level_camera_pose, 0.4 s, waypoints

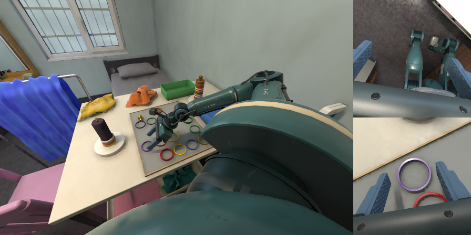R -125 437 346, -70 71 -11, -17 -1 99, 67. L -391 148 -48, 0 100 0, 65 0 76, 110. Base. Head -50 41. Camera 491, 0 65 76, 100 0 0
R469609337430571489483499599067 L402537238500600500565500576110 B500500500 E500500

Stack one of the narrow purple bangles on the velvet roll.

R465616336430571489484500599067
